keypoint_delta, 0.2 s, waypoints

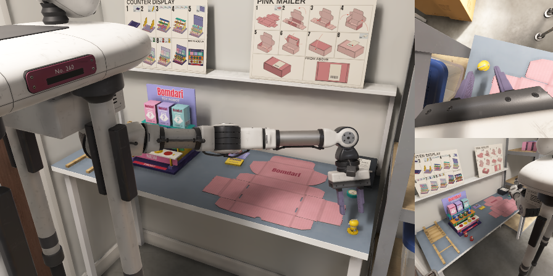R 416 667 898, 7 93 -37, -100 8 -1, 45. Base. Camera 737, -2 41 91, 100 4 0

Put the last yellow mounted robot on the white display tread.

R502505508501497494501488476 B500500500
